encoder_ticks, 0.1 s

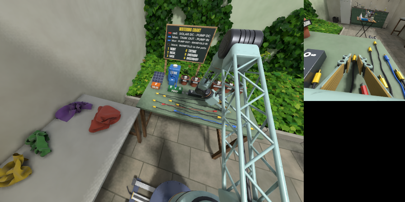R joints -3 64 94 -73 62 -25, 845 -247 27, -3 -85 -53, -100 3 0, 27. Torso joints 152. Base. Camera 56 235 782, 65 22 -73, 31 -95 0
2017,2776,3113,1221,2756,1760,27,152,0,0,2048

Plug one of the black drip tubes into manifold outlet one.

2017,2776,3113,1221,2755,1760,0,152,0,0,2048
